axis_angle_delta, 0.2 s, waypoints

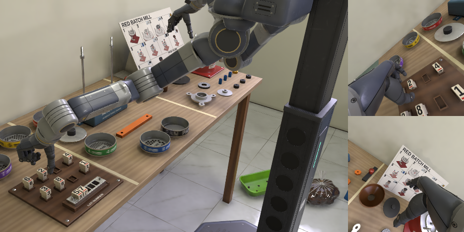R 553 -248 251, 0 0 -100, 100 0 0, 96, tips 15 -12 123, 21 106 124, 4 106 125, -13 107 122, -28 104 102. L 433 584 60, 0 0 -100, -100 -8 0, 35, tips 15 -12 124, 15 -81 125, 6 -43 74, -10 -40 66, -22 -39 60. Base. Camera -370 1111 742, 49 -72 -48, -81 -59 7

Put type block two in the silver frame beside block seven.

right position: 0.0 0.0 0.0; rotation: 0.60 -0.80 -0.02 0.1
left position: 0.1 0.1 -0.9; rotation: -0.06 0.13 -0.99 0.5; gripper: 2.6; thumb: 0.0 -0.9 0.0; index: 0.0 0.8 0.0; middle: 0.0 -0.1 0.0; ring: 0.0 0.0 0.0; little: 0.0 0.0 0.0
base: 0.0 0.0 0.0
